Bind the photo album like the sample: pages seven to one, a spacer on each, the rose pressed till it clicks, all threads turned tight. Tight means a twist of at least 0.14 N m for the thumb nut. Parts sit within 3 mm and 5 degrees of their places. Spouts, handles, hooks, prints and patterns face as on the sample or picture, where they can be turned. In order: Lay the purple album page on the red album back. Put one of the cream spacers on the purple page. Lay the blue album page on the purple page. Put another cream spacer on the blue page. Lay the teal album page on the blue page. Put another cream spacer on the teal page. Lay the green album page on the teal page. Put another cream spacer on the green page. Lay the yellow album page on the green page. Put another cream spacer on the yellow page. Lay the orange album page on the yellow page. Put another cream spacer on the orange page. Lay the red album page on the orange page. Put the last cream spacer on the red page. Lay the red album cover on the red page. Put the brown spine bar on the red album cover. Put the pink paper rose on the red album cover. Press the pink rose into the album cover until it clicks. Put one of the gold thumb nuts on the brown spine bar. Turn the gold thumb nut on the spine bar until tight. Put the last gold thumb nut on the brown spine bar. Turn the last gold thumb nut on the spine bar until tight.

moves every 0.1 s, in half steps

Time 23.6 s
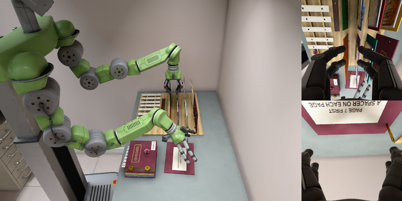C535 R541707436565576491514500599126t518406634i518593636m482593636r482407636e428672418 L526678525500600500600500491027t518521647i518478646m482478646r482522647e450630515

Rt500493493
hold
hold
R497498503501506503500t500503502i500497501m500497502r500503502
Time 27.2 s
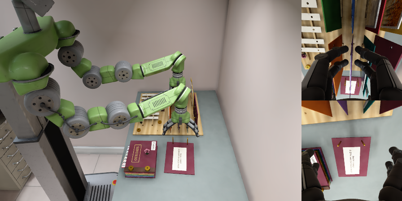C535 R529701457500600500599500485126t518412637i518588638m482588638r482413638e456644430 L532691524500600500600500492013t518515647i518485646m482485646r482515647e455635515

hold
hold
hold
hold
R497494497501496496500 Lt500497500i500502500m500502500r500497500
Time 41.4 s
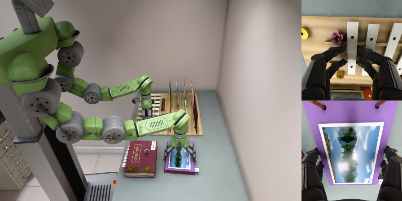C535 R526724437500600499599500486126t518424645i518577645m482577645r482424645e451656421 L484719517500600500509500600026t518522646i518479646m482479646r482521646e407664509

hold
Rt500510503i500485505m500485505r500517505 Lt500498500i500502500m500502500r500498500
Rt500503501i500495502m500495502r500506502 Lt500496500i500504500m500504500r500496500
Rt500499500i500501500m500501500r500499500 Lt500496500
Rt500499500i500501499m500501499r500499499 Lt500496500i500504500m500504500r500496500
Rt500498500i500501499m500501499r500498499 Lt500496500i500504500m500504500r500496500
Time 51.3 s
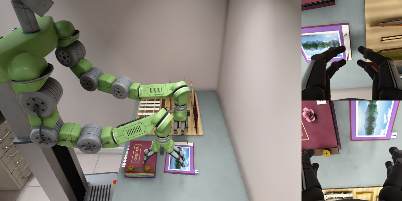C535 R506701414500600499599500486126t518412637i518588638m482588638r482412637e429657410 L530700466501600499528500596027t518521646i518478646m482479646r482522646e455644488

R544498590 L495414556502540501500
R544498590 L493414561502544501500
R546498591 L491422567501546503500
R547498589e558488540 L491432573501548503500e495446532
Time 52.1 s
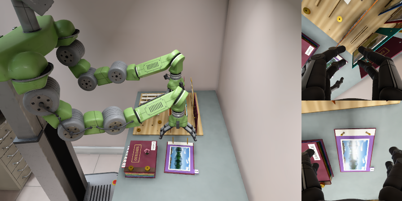C535 R525701452499600499599501486126t518412637i518588638m482588638r482412637e452648426 L527677500501600500583500556027t518521646i518478646m482478646r482522646e451629503

R522500544 L487496606500544500500e496496545
R513498528 L488496604500546500500e499496544
R505498510 L487496602502546501500e500496542
R499496502 L489494602502546501500e503496544
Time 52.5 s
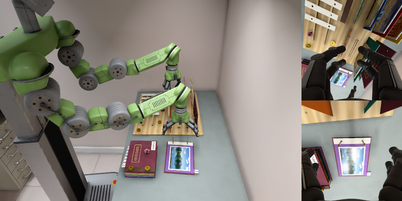C535 R529701457500600499599500486126t518412637i518588638m482588638r482412637e456645430 L525677523500600499597500525027t518521646i518478646m482478646r482522646e449628513

L492498599502544501500e508498543
Re502498501 L496500594502542501500e513500541
L502502577502534501500
L510502555501526498500
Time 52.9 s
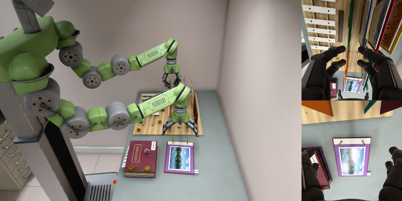C535 R528701457500600500599500486126t518412637i518588638m482588638r482412637e456645430 L525677543500600499600500497027t518521646i518478646m482478646r482522646e451628522

Re504496501 L514504531501516498500e521502518
Re504494501 L512504513503506499500e520508509
Re504494501 L508502503503502499500e512506502
hold
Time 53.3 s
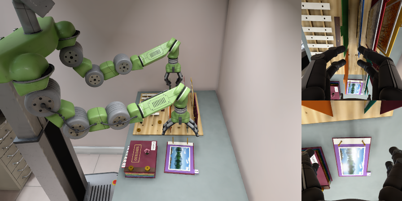C535 R529701457500600500599500486126t518412637i518588638m482588638r482412637e456644430 L528678546500600500600500491027t518521646i518478646m482478646r482522646e454628525

L497498497
L497498497500500500500
hold
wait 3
R497500497 L495498496
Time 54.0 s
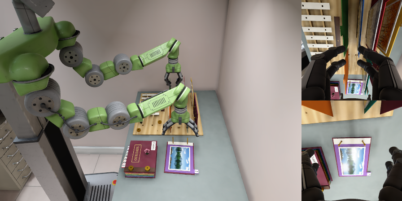C535 R528701457500600500599500486126t518412637i518588638m482588638r482412637e456644430 L528678546500600500600500491027t518521646i518478646m482478646r482522646e454628525

R498500495 L496498494
hold
hold
hold
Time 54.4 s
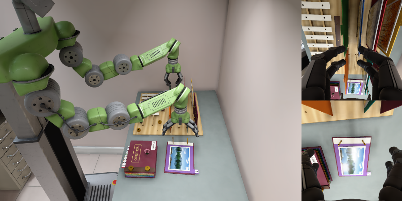C535 R529701457500600500599500486126t518412637i518588638m482588638r482412637e456644430 L528678545500600500600500491027t518521646i518478646m482478646r482522646e454628524

L505500498t500496500i500504500m500505500r500496500
L512504496
L517512493t500496500i500504500r500496500
L521520495t500496500i500504500m500504500r500496500
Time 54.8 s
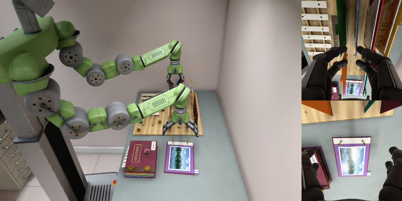C535 R528701457500600500599500486126t518412637i518588638m482588638r482412637e456644430 L531681545500600500600500491019t518517646i518482646m482483646r482518646e456628525

L518528496t500497499i500505498m500505498r500495498
L512534496t500499500i500501500m500502500r500499500
L505536498t500498499i500504499m500504499r500496499
L501532498t500494498i500510497m500510497r500491497
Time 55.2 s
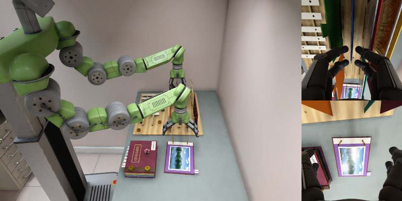C535 R529701457500600500599500486126t518412637i518588638m482588638r482412637e456645430 L534688544500600500600500491013t518515646i518486646m482487646r482514646e459631525

L496524499t500500501i500500501m500501500r500500501
L496516499t500497499i500505498m500505498r500495498
Lt500504501i500495502m500493502r500505502
Lt500502501
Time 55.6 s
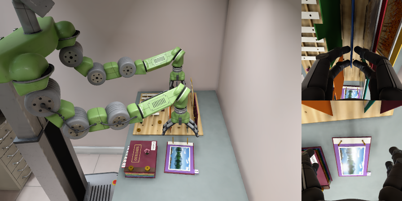C535 R528701457500600500599500486126t518412637i518588638m482588638r482412637e456644430 L534692545500600500600500491008t518513645i518489645m482489645r482512645e459633525

L497498497
Lr500502501
Lt500498501i500501501m500501501r500499501
R497494497503498497500 Lt500495500i500504500m500504500r500496500
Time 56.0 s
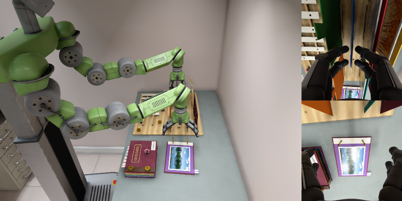C535 R529701457500600500599500486126t518412637i518588638m482588638r482412637e456644430 L534692544500600500600500491011t518514647i518486647m482485647r482514647e459634525

R495488496507494492500 Lt500495500i500504500m500504500
R491480495512488485500 Lt500494500i500505500m500505500r500495500
R488472493514482478500 Lt500495500i500505500m500504500r500496500
R486466491518478473500 Lt500495500m500504500r500496500
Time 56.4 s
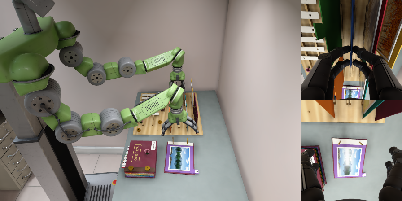C535 R527696456513599510599487496126t518412637i518588638m482588638r482412637e449650426 L534692544500600500600500491000t518507647i518491647m482491647r482509647e459633525

R485464488522476470500 L496496499i500505500m500505500r500495500
R484462490522474468500 L498490499t500499499i500500499m500505500r500495500
R484462490522472468500 L498482499t500495498i500506497m500505498r500496498
R486462491522472468500 L499466497t500490495i500513493m500512494r500489494
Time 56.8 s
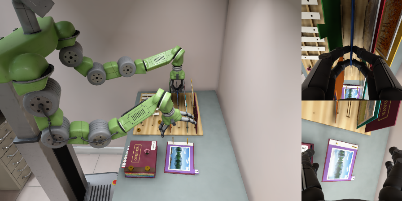C535 R525688455533589531592462512126t518412637i518588638m482588638r482412637e436659419 L534689544500600500600500491000t518507647i518492647m482492647r482507647e459633525

R487462489523474466500 L497450497t500485493i500520490m500518490r500482490
R487462489523474466500 L496428499t500485492i500520489m500519489r500482490
R487464489522474468500 L496412499t500486493i500520490m500518490
R486468491522474468500 L498402499m500517491
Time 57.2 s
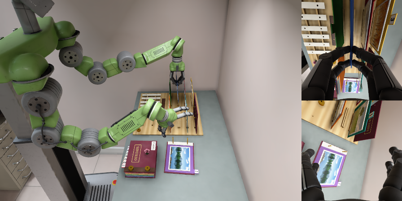C535 R523679453546572552576438520126t518412637i518588638m482588638r482412637e425665413 L534673544500600500600500491000t518505646i518493646m482494646r482506646e459625525

R486472491523472466500e481512489 L499400497e514442503
R488478492523472466500e485504488 L499404491500496500500e513448498
R488482492523474466500e486504491 L498414482500492500500e513454494
R486484491523474466500e488508493 L499434468501486503500e511464487
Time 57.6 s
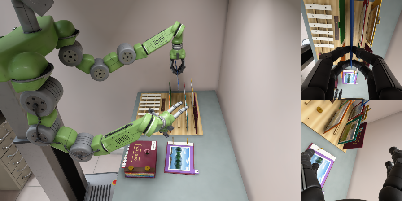C535 R520674452548549572553418521126t518412637i518588638m482588638r482412637e418668409 L534653542500600500600500496000t518505646i518493646m482494646r482506646e461613525

R487484489525474466500e494508494 L500456451499480502500e510476478
R489484490525474466500 L502476435499472502500
R490484492523472466500 L502490424499466502500
R490484492523472466500 L501498420500464500500
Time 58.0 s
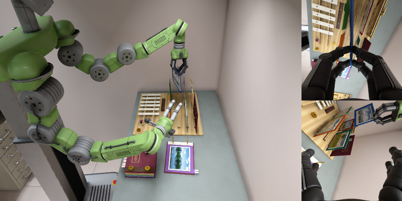C535 R518670451541524588526404514126t518412637i518588638m482588638r482412637e417671407 L535649527499600500598501518000t518505646i518493646m482494646r482506646e462611518

R490484492522474468500 L502498418500464500500
R489486494519476471500 L500498417499464502500
R491486495516480474500 L500498417499464502500e507498462
R495488496513486481500e518502496 L501498420499464502500e507496462
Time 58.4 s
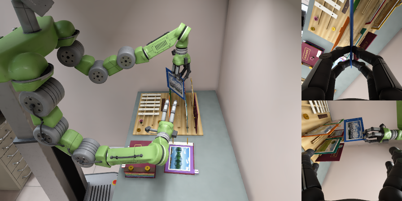C535 R516666450529503596504400502126t518412637i518588638m482588638r482412637e422672404 L536649509499600499590501545000t518505646i518493646m482494646r482506646e463612510

R496492499508492488500 L501498420498464499500e509498463
R496496499504496495500 L501496420498464499500e509498463
L501498420497464501500e512496462
R497498501 L501498420499464502500e512494462
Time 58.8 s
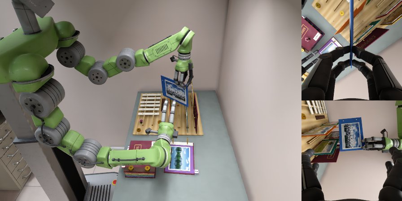C535 R516666450526500596500400500126t518412637i518588638m482588638r482412637e424673404 L537649491499600498574502567000t518505646i518493646m482494646r482506646e464612501

Re504498499 L501498420500464500500e510496459
L501498420498464499500e510496461
Re503498499 L501498420498464499500e512496460
Re503496499 L501498420499464502500e513494458
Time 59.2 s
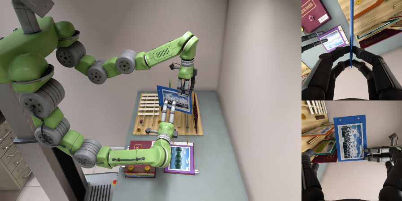C535 R516666450526500596500400500126t518412637i518588638m482588638r482412637e424672404 L538649473499600498553503585000t518505646i518493646m482494646r482506646e466610492

Re509514499 L501498422499464502500e512492460
Re509516499 L500498423498466499500e510494461
L497500425498470499500e508492460
Re507506498 L493498430498478499500e505490463
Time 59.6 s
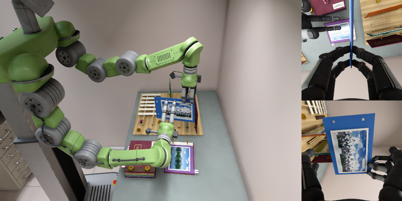C535 R516666450526500596500400500126t518412637i518588638m482588638r482412637e424673404 L538649455498600497531503595000t518505646i518493646m482494646r482506646e468608483

Re504500499 L491496437498484499500e504494465
L489498449
Re507504498 L488498462
L488498474
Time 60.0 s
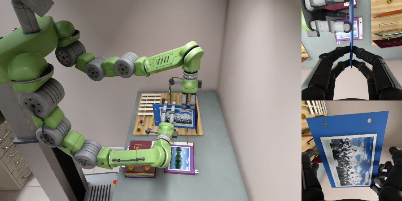C535 R516666449526500596500400500126t518412637i518588638m482588638r482412637e424674404 L536649444499600497526504596000t518505646i518493646m482494646r482506646e468607476

L490498486
L493498495500498500500
L496498501
hold
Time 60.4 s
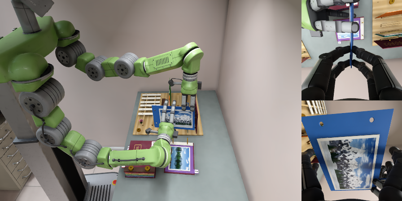C535 R516666450526500596500400500126t518412637i518588638m482588638r482412637e424674404 L536649443499600497526504597000t518505646i518493646m482494646r482506646e468607475

hold
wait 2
R497498503 L494498504
R498498506 L495498507
R498498506 L495498507
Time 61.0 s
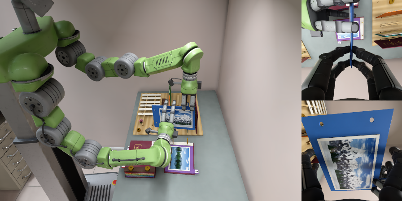C535 R516666450526500596500400500126t518412637i518588638m482588638r482412637e424674404 L536649443499600497526504597000t518505646i518493646m482494646r482506646e468607475

hold
hold
R497500501499498497500t500499500i500499501m500497502r500499500
R498502499500496494500t500504504i500493505m500491506r500505504
R499504497501496492500t500510507i500488507m500486508r500511507
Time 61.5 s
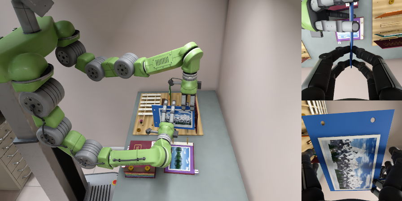C535 R516666450525499597498400500126t518412638i518587639m482586640r482412638e425674404 L536649443499600497526504597000t518505646i518493646m482494646r482506646e468607475

R499502497500498494500t500513508i500487508m500486507r500513508
Rt500512506i500487505m500486504r500512506
Rt500507503i500489503m500501500r500511504
R497498503t500500499i500496501m500495502r500504501
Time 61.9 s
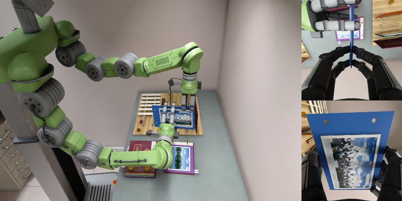C535 R516666449524499597495400500126t518422645i518576645m482577644r482422644e425674404 L536649443499600497526504597000t518505646i518493646m482494646r482506646e468608475

Rt500505501i500488505m500485506r500511504
Rt500510503i500478507m500473508r500519506
Rt500512504i500478507r500521507
Ri500480506m500477506
Rm500478506r500522507 Lt500490495i500515493m500513494r500487493
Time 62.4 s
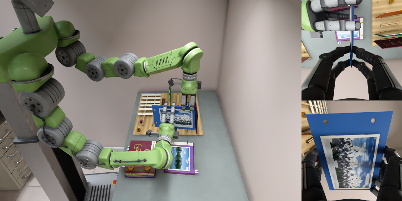C535 R516666449524498597495400500126t518422644i518574646m482574646r482422644e425674404 L536649443499600497526504597000t518506647i518492646m482493646r482507646e468608475

Lt500496498i500505498m500504498r500495498
Ri500481505m500479506 Lt500501500i500499500m500499500r500501500
Lt500501500i500499500m500499500r500501500
Lt500502500i500498500m500499500r500502500
Lt500502500i500498500m500498500r500502500
Lt500506500i500495500m500495500r500506500
Lt500511499i500489500m500489500r500511500
Rt500513505i500482505 Lt500512499i500489500m500488500r500512500
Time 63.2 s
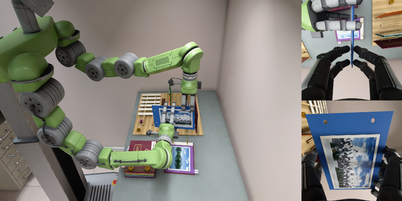C535 R516667449524499597495400500126t518422644i518574646m482574646r482422644e425674404 L536649443499600497526504597010t518513647i518487647m482487646r482513646e468607475

Lm500491500r500508500
Lt500504500
hold
Lr500501500
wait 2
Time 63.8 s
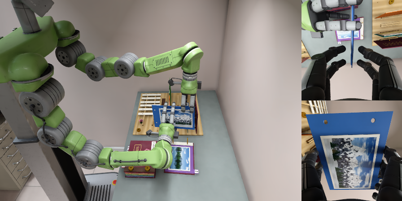C535 R516666449524499597495400500126t518422644i518574646m482574646r482422644e425674404 L536649443499600497526504597027t518522646i518478647m482478646r482521646e468607475

R497506501
R497518503
R497530503
R497540501497502503500t500514505i500483505m500480506 L496498505
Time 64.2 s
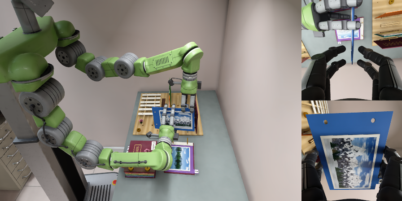C535 R516670450524498597495400500126t518422644i518574646m482574646r482422644e425674404 L536649443499600497526504597027t518522646i518478647m482478646r482521646e468607475

R497544501495506509500 L498498512
R496540501492510512500 L499500521
R494530500487516519500 L500500534
R494520500482520526500 L500504549
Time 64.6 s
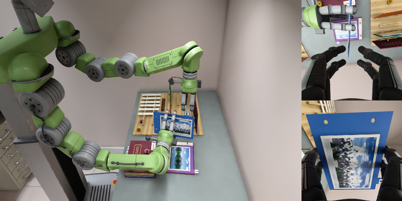C535 R516680449531507595506400506126t518422644i518574646m482575646r482422644e420676405 L536649447499600497526504597027t518522646i518478647m482478646r482521646e468608478

R493512502481524529500e483500505 L491512561e488514534
R493508502478526530500e467502509 L481522570500498500500e478524539
R493508502478526530500e481500506 L467532573500496500500e466540541
R494508500480526531500e478496507 L455540573502496501500
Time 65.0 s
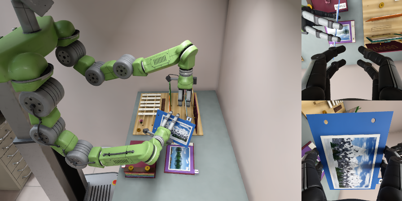C535 R515683449543530585531406518126t518422644i518574646m482575646r482422644e413676407 L533654461499600496524504597027t518522646i518478647m482478646r482521646e463614486

R496506501480526531500 L448544573502496501500
R496508501478526530500 L446546572502496501500
R496508501478526530500e499496504 L446548574502496501500e445542540
R496508501478526530500e505502504 L448548573502496501500e444538537
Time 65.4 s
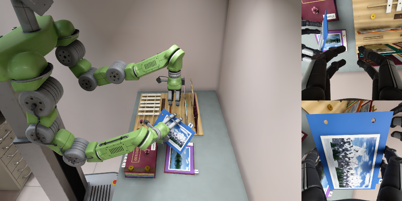C535 R515686448548553570556420522126t518422644i518574646m482575646r482422644e410675408 L522664477500600497521503598027t518522646i518478647m482478646r482521646e450626495

R496508499478526530500e509502503 L446550572502496501500e445536535
R496510499480524531500 L446548572502496501500
R498514499480524531500 L446548572501496503500
R498518499478526530500 L448550573503496503500
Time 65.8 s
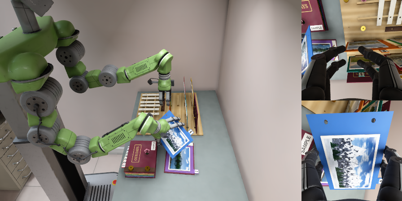C535 R514689447545574551576439521126t518422644i518574646m482575646r482422644e415673410 L511675493500600497518503598027t518522646i518478647m482478646r482521646e437634503

R498522499478526532500 L449550571502494501500
R496524499480526533500e524484509 L447548570502494501500e451552523
R496524499480526531500 L448548573502496501500e456554522
R498524499480524531500 L450550573502496501500
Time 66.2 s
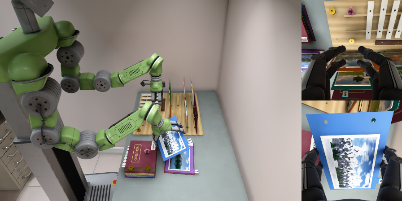C535 R514695446533590530592462511126t518422644i518574646m482575646r482422644e423668414 L500686509501600498515502599027t518522646i518478647m482478646r482521646e425645508

R500524500478524530500 L455550573502496501500
R498526499478526530500 L458552570502496501500
R498528499480526531500t500515505i500484505r500522507 L463558561504496501500
R499530497481522529500 L468564548504496501500
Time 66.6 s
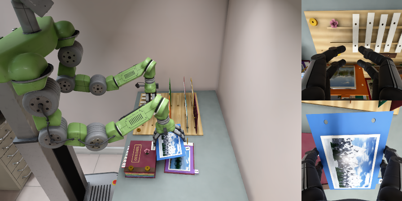C535 R513702446514598511599486497126t518422644i518575645m482575646r482422644e433662419 L491698525500600499512501599027t518522646i518478647m482478646r482521646e417653512

R499532497486518522500 L472562530502496501500e476524502
R496532499488514517500 L476554515500496500500
R496526499492510510500 L482542504
R499520497 L487528500
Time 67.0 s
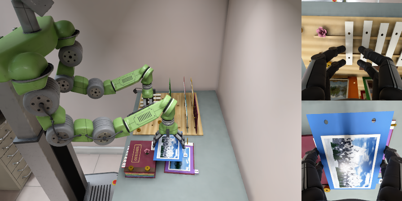C535 R513709445501600500599499487126t518423644i518575645m482575646r482423644e440658422 L486710529500600499509501600027t518522646i518478647m482478646r482521646e411658512

R499510497499502502500 L492512497
hold
Re500486500 Le502502501
hold
